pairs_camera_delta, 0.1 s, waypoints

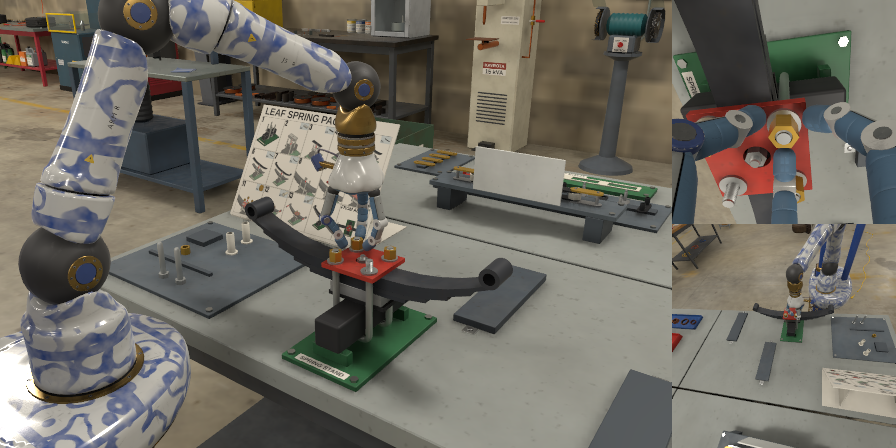R 35 24 1034, 2 93 37, 97 -11 24, 31, tips 0 -23 147, 20 12 147, -20 12 147. Base. Camera 1441, -2 -93 -38

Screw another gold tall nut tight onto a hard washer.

position x=-1 y=-1 z=+0 rotation rx=+0.0 ry=-0.4 rz=-0.2 grip=+1 thumb thumb_x=+0 thumb_y=+0 thumb_z=+0 index index_x=+1 index_y=+0 index_z=+0 middle middle_x=+0 middle_y=+0 middle_z=+0 | base forward=+0 left=+0 turn_left=+0.0
